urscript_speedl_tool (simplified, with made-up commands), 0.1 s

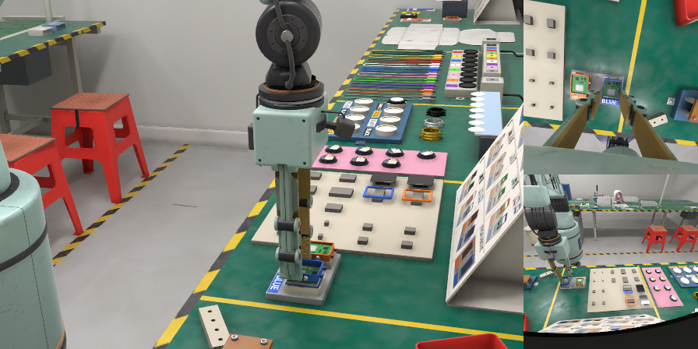R 31 507 941, 0 100 0, -28 0 -96, 44. Camera 1371, -1 37 93, 100 4 0

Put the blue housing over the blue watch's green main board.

speedl(in_tool([0.000, 0.000, 0.021, 0.00, 0.00, 0.00]), a=5)
rq_move(198)
